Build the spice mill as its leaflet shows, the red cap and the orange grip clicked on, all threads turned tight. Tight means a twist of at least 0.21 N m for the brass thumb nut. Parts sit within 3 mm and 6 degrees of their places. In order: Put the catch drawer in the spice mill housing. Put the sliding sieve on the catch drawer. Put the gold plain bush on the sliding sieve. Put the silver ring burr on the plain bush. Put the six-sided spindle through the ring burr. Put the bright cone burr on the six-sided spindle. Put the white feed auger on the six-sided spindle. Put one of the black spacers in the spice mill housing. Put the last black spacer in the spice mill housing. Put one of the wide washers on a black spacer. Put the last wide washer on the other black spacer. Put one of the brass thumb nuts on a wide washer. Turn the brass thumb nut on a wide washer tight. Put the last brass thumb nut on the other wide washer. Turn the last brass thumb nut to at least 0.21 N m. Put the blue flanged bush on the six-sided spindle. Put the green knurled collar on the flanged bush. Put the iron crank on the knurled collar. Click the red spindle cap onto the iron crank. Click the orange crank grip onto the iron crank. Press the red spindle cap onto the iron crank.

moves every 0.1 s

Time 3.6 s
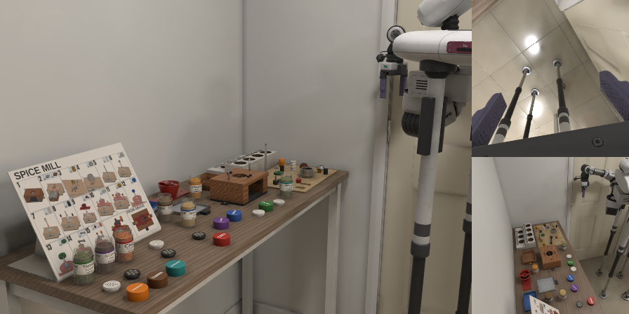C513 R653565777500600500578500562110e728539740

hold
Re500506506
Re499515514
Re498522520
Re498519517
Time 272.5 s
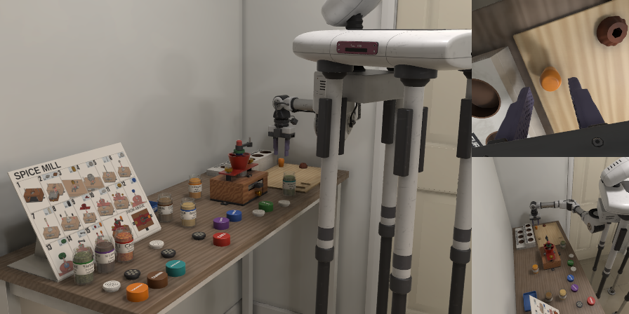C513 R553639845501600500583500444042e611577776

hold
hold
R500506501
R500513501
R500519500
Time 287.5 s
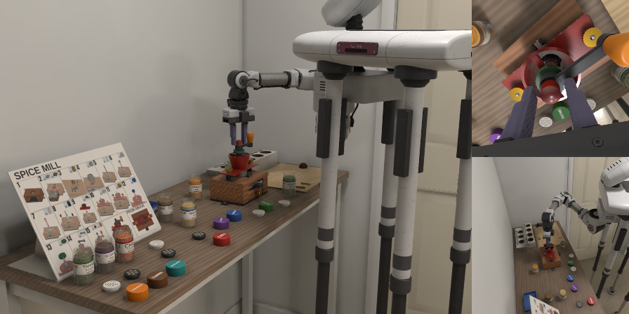C513 R504604742500600501583500555034e587550777

R500493500
R500487500
R502479499
R504475497
R512476493
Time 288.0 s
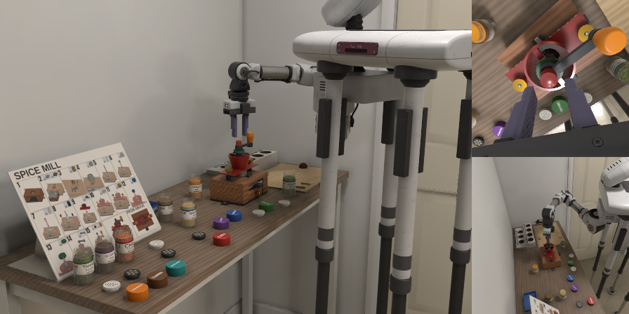C513 R505595741500600501583500555034e588547776

R521481489
R529485485
R530487483500500499526
R525490485
R517494490
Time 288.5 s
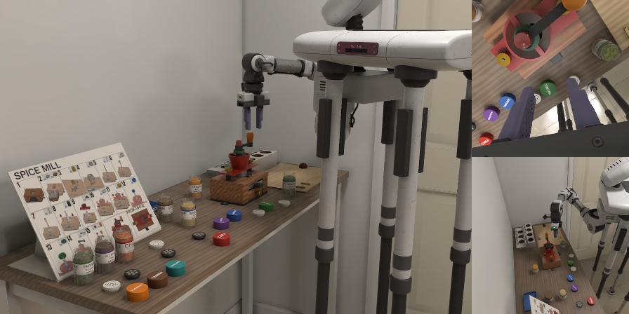C513 R518588734500600501583500555045e597544774

R509497495
hold
hold
hold
hold
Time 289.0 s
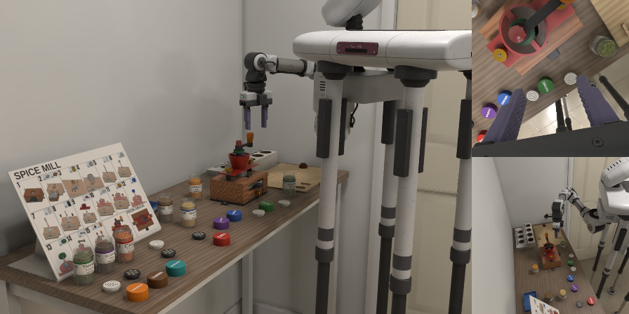C513 R520587733500600501583499555060e598544774

hold
hold
hold
hold
hold
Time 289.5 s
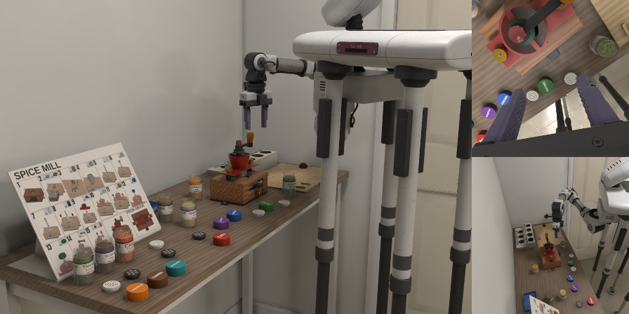C513 R520587733500600501583499555060e598544774

done
